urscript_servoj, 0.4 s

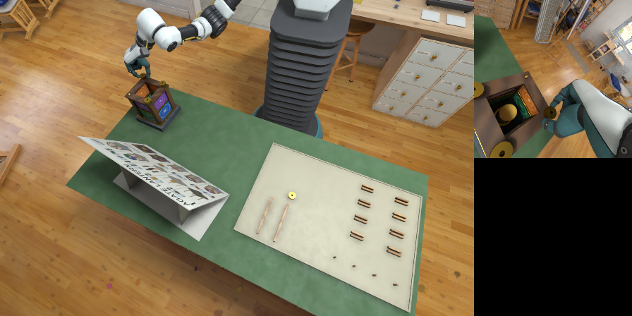R joints 34 37 82 2 -96 53, 495 -572 172, -3 0 -100, 37 -93 -1, 13, tips 18 28 125, 15 68 125, 7 44 69, -10 42 61, -22 41 55. Torso joints 352. Base. Camera 1055 46 823, -43 -19 -88, -33 94 -4
servoj([0.5874, 0.6507, 1.4268, 0.0285, -1.6776, 0.9254])
rq_move(221)
set_thumb([0.018, 0.028, 0.125])
set_index([0.015, 0.068, 0.125])
set_middle([0.007, 0.044, 0.069])
set_ring([-0.010, 0.042, 0.061])
set_little([-0.022, 0.041, 0.055])
set_torso([0.352])
set_base([0.000, 0.000, 0.0000])

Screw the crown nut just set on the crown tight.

servoj([0.5883, 0.6504, 1.4257, 0.0282, -1.6774, 0.9255])
rq_move(238)
set_thumb([0.000, 0.033, 0.124])
set_index([0.031, 0.062, 0.125])
set_middle([0.007, 0.044, 0.068])
set_little([-0.021, 0.041, 0.055])
set_base([0.000, 0.000, -0.0004])
